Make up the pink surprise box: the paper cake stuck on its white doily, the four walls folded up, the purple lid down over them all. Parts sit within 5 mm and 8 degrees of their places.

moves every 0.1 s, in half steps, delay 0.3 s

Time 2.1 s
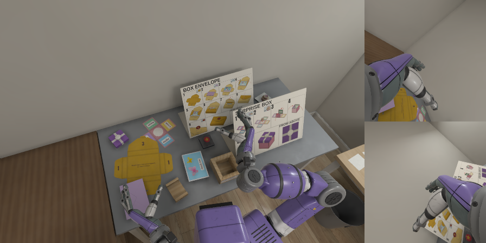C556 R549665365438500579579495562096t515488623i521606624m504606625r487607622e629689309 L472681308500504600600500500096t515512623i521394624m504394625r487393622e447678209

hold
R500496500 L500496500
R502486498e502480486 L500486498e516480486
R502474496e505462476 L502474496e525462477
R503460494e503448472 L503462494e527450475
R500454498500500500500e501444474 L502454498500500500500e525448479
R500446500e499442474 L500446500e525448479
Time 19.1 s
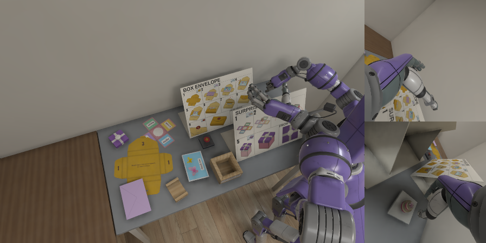C556 R639742474483594530414500449026t515518624i515575625m506543574r490540566e717709425 L580637381491503600600500509096t515512623i521394624m504394625r487393622e581628269

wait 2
R498522500t500502500i500499500e502500500
R496542501t500507499i500494499m500500499r500500499
R498548502t500502500i500498500m501500500r500499500
R498546500t500505500i500496500m500500499r500500499
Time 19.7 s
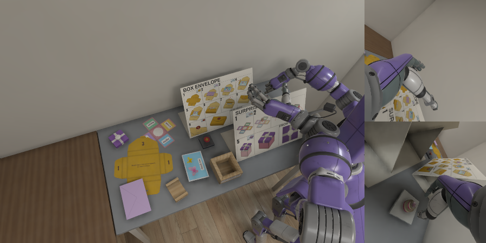C556 R639745474482594530414500449029t515517625i515577625m506544574r490540566e717711424 L580637381491503600600500509096t515512623i521394624m504394625r487393622e581628269

R500540500t500498500i500501500m500500501r500500501
R500530500
R500516502t500498500i500501500
R500506500
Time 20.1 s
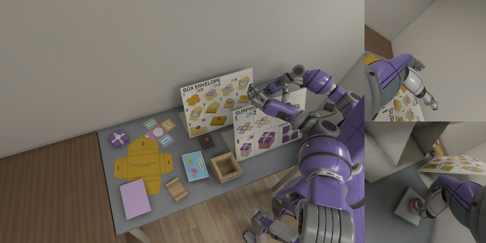C556 R638755474483594529414500449022t515521624i515573625m506544574r490540565e717713424 L580637381491503600600500509096t515512623i521394624m504394625r487393622e581628269

hold
hold
hold
Rt500505500i500496500
hold
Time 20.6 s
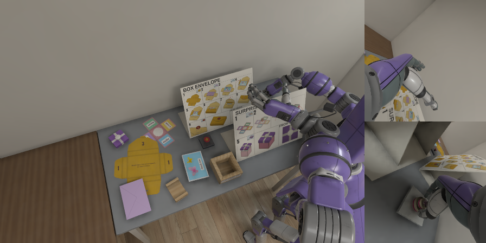C556 R638758474483594530414500449025t515519624i515574625m506543575r490540566e717715423 L580637381491503600600500509096t515512623i521394624m504394625r487393622e581628269

Rt500505500i500496500
Rt500504500i500496500
Rt500504500
Rt500504500i500496500
Rt500498500
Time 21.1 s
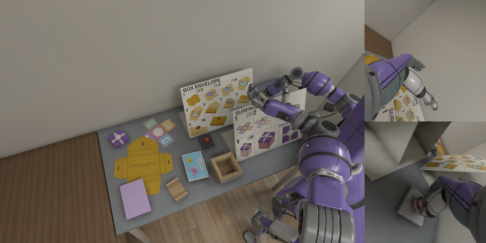C556 R638758474483594530414500449017t515525624i516570625m506543575r490540566e717715423 L580637381491503600600500509096t515512623i521394624m504394625r487393622e581628269

Rt500502500i500499500
Rt500508498i500494498m500500498r500500498
Rt501514497i501489497m500500497r500500497
Rt501513496i502487496m500500497r500500497
